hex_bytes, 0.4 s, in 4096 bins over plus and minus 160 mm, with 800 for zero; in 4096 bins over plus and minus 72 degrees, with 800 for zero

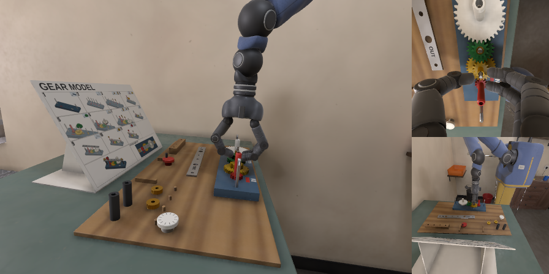R 103 192 556, -1 100 0, 98 1 -21, 22, tips 0 -23 159, 15 21 160, -15 22 160. Base. Camera 272, 1 24 97, 100 -6 0

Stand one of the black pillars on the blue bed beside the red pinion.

6536A35A0800800800CE98007D180080083280180082F800801802802
